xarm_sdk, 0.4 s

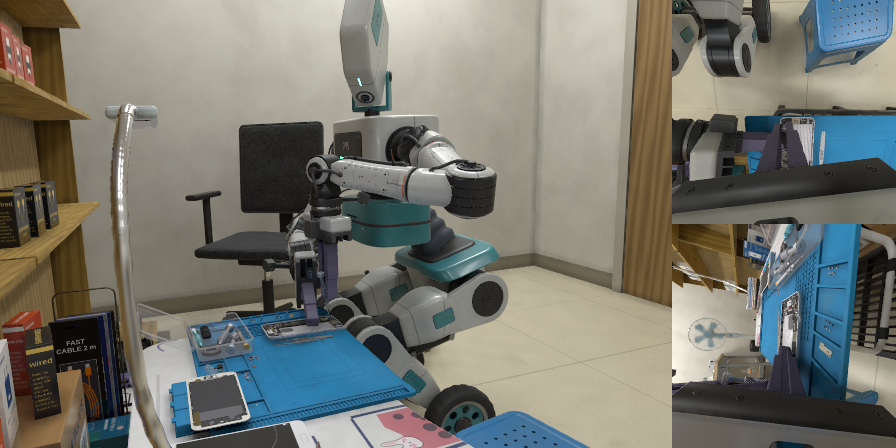R 356 325 18, 18 92 -35, -7 -34 -94, 0. L 311 305 65, 0 0 -100, -16 99 0, 9. Camera 631 1286 373, -32 -93 -16, -94 33 -3
right.set_servo_cartesian([356.5, 325.3, 18.5, -110.2, 0.1, -11.0])
right.set_gripper_position(0)
left.set_servo_cartesian([310.9, 304.8, 65.0, -179.9, -0.1, -170.7])
left.set_gripper_position(60)

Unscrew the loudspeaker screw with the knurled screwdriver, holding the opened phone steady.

right.set_servo_cartesian([356.5, 325.2, 16.6, -110.5, 0.3, -11.1])
left.set_servo_cartesian([310.9, 304.8, 62.0, -179.9, -0.1, -140.8])
left.set_gripper_position(3)
